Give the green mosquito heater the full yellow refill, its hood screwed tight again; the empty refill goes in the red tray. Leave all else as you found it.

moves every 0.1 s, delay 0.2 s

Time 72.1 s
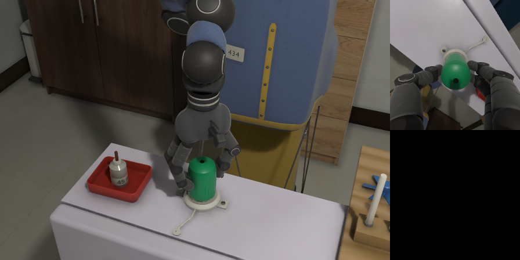C537 R502667436500600500404500472050t500463676i515536678m485535678e459531533

R501499500500552500500e483514489
R501499500500552501500
R501499500500552501500
R501499500500552500500
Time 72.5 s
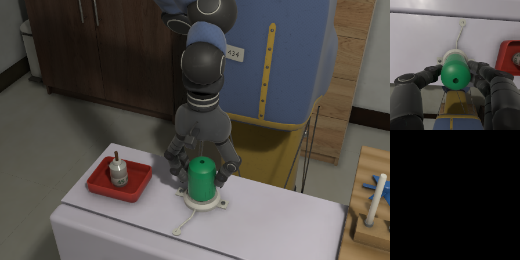C537 R502667436500600500411500547050t500463676i515536678m485535678e449537529

R501499500500551500500e484515489
R501499501500550500500
R501499501500550501500
R501499501500550500500e488515490
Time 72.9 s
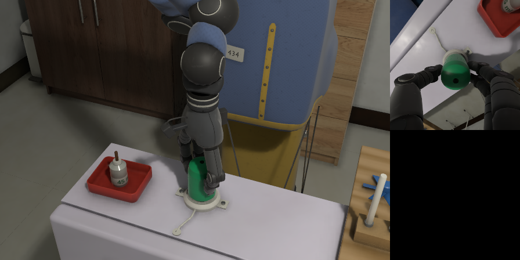C537 R502667436500600500470500595050t500463676i515536678m485535678e441544525

R501499501500550500500
R501499501500550500500
R501499501501550500500e490515490
R501499501500550501500
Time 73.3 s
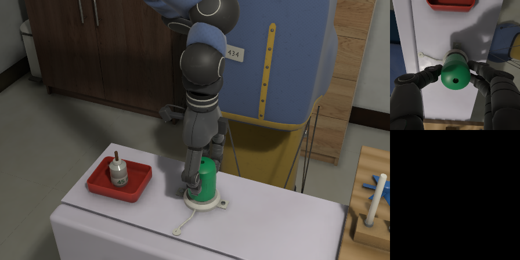C537 R502667436500600499543500590050t500463676i515536678m485535678e435550522

R501499502500550501500
R501499502500549500500e489515491
R501500502500548500500
R502500502500548500500e493513492
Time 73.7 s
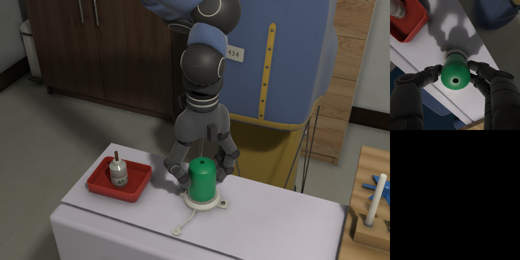C537 R501667436500600499593500536050t500463676i515536678m485535678e430556518

R502499502500548500500
R502499502500548501500
R502500501501548500500e494514492
R502500502500548500500
